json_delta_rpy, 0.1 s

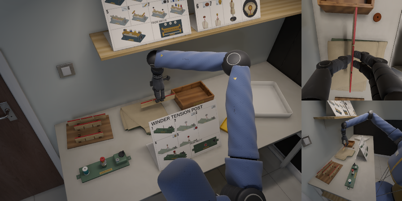R 868 -258 125, -5 -2 -100, -100 4 5, 0, tips 0 -9 175, 15 11 177, -15 11 177. Base. Camera -87 212 1184, 64 -28 -71, -40 -92 0

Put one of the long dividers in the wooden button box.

{"arm": {"position": {"x": 3.9, "y": -22.8, "z": 0.2}, "rotation": {"roll": 0.0, "pitch": 0.1, "yaw": 0.2}}}
